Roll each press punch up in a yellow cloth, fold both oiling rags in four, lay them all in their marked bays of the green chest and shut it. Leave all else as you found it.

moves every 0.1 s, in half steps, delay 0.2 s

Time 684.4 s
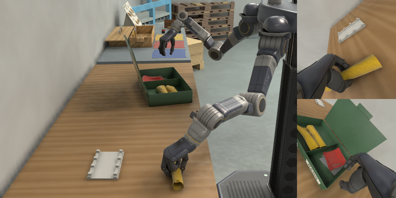C522 R525632756494600496418493443040t515520624i523574625m506574625r490540566l479539559e603633759 L518669500500600500599500512016t514472624i526441625m505440625r490459557l478459551e597632554

Lr499499499l500499499
L501494503r500499499
Lr500498499
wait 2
L502490501
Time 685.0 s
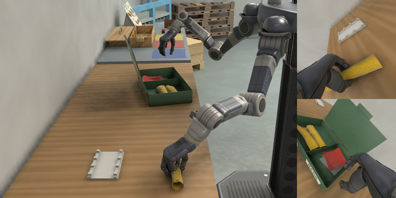C522 R525632756494600496418493443040t515520624i523574625m506574625r490540566l479539559e603633759 L518669500500600500599500512016t514472624i526441625m505440625r490457556l478458551e597632554

L502484501
L503476502
L503472502
L503464502
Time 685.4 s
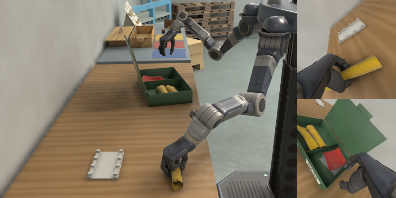C522 R525632756494600497418493443040t515520624i523574625m506574625r490540566l479539559e603633759 L518668500500600500599500512016t514471624i526441625m505440625r490457556l478458551e597632554

L502458504i494518493
L502460504
L502462504
L503466502
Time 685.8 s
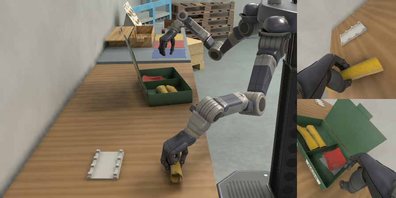C522 R525632756494600497418493443040t515520624i523574625m506574625r490540566l479539559e603633759 L518661500500600500599500512015t513470623i525440626m505440625r490457556l478458551e596630553

L503470502i497520492
L503474502
L502476504
L502480504m500516492
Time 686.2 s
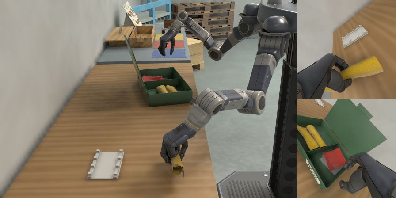C522 R525632756494600496418493443040t515520624i523574625m506574625r490540566l479539559e603633759 L518656501500600500599500512014t514469623i525440626m505441625r490457556l478458551e596629552

L501486503e502492494
L502490501
hold
hold
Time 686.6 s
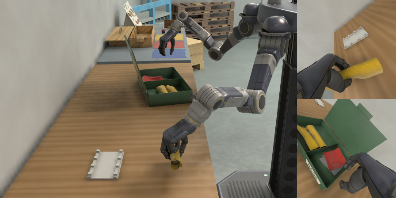C522 R525632756494600496418493443040t515520624i523574625m506574625r490540566l479539559e603633759 L518653501500600500599500512014t514469623i526440626m506441625r490457556l478458551e596628551

hold
hold
hold
L505496503
hold
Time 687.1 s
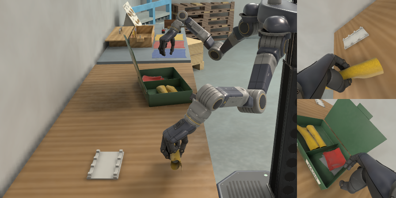C522 R525632756494600496418493443040t515520624i523574625m506574625r490540566l479539559e603633759 L518653501500600500599500512014t514469623i526440626m506441625r490457556l478458551e596627551

hold
hold
hold
L502488511
L503482521
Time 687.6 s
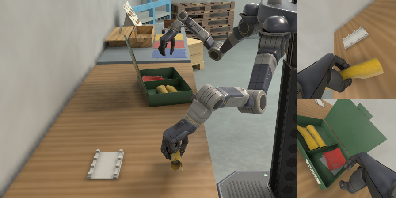C522 R525632756494600496418493443040t515520624i523574625m506574625r490540566l479539559e603633759 L518653501500600500599500512014t514469623i526440626m506441625r490457556l478458551e596628551

L503478531502500501500
L502472540502500504500
L503466550502500504500
L505460557502500504500
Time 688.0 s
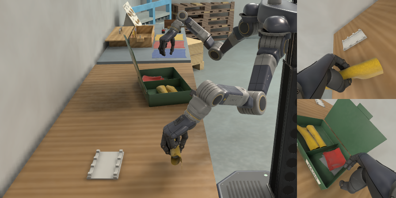C522 R525632756494600497418493443040t515520624i523574625m506574625r490540566l479539559e603633759 L518650507499600501599501512013t514469623i526440626m506441625r490457556l478458551e597631553

L505460561
L503462564502500504500
L502466566
L503470567503500502500
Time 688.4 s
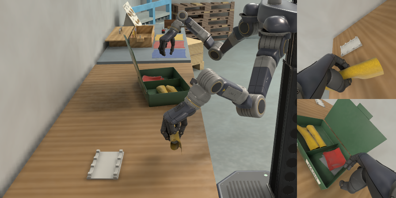C522 R525632756494600496418493443040t515520624i523574625m506574625r490540566l479539559e603633759 L518642520496600502599504512013t514468623i526440626m506441625r490457556l478458551e597635557

L501476570502500504500
L499482569502498504500
L498484571502498504500
L498486571502498504500
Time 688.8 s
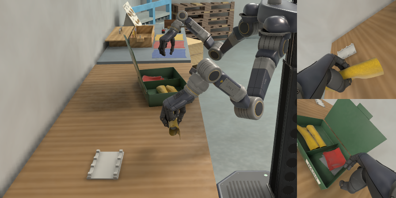C522 R525632756494600496418493443040t515520624i523574625m506574625r490540566l479539559e603633759 L518638535493600503599507513013t514468623i526440626m506441625r490457556l478458551e597640562

L497492573502498504500
L498494571501498503500e503518521
L498494571501498503500
L497494570502498504500
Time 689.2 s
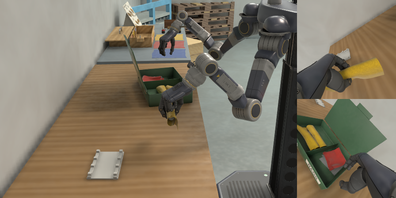C522 R525633756494600496418493443040t515520624i523574625m506574625r490540566l479539559e603633759 L517636551490599504599509515013t514469623i526440626m506441625r490457556l478458551e597644568

L495496572502498504500
L498496571502498504500
L498494571
L497494570501498503500
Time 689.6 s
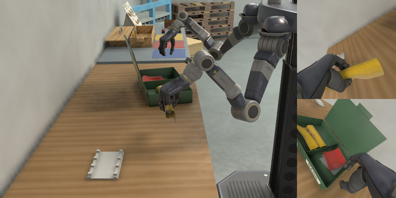C522 R525632756494600496418493443040t515520624i523574625m506574625r490540566l479539559e603633759 L515636568487599505598512517013t514469623i526440626m506441625r490457556l478458551e597647574

L497496570499498504500
L498496571501498506500
L498496571
L498496571502498504500
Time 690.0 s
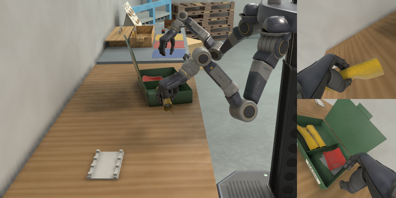C522 R525633756494600496418493443040t515520624i523574625m506574625r490540566l479539559e603633759 L514636582484599505597515518013t514469623i526440626m506441625r490457556l478458551e596650579

L497496570501498506500
L497496570e492500516
L497496570501498503500e488498514
L498494568502496504500
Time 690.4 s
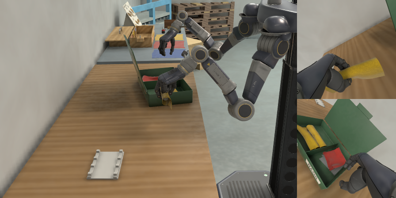C522 R525632756494600496418493443040t515520624i523574625m506574625r490540566l479539559e603633759 L513636598481598505597517519013t514469623i526440626m506441625r490457556l478458551e595650584

L498494571502498504500
L497494570499498504500
L498496568499498504500
L498496568502498504500
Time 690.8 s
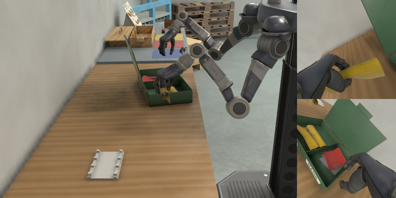C522 R525633756494600496418493443040t515520624i523574625m506574625r490540566l479539559e603633759 L511636613479598505596520521013t514469623i526440626m506441625r490457556l478458551e592650589

L497496570502498504500
L497496570501498506500
L499496569501498506500
L499496569502498504500
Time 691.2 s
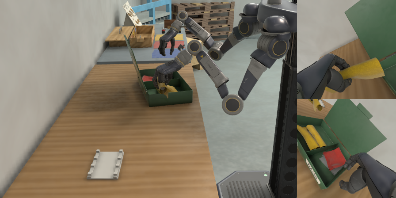C522 R525633756494600496418493443040t515520624i523574625m506574625r490540566l479539559e603633759 L510636629475597505595523523013t514469623i526440626m506441625r490457556l478458551e588649595

L498494568502498504500e473484525
L498496568501498503500e473482525
L498496568501498503500e476482532
L498496568501498506500e478482536
